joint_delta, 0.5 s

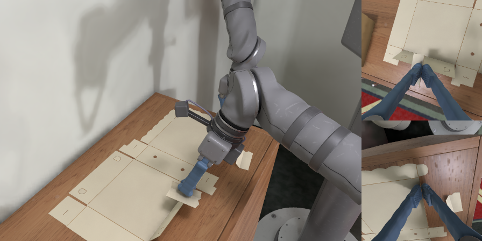R joints 106 21 -135 117 -116 51 -143, 432 -81 824, 10 10 -99, -73 68 -1, 0. L joints 65 38 -70 104 81 -102 -126, 616 161 906, 44 -2 -90, -56 -79 -26, 0. Camera 712 566 1426, -15 -76 -63, -98 20 0

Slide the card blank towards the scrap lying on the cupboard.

R495485509516483506529524
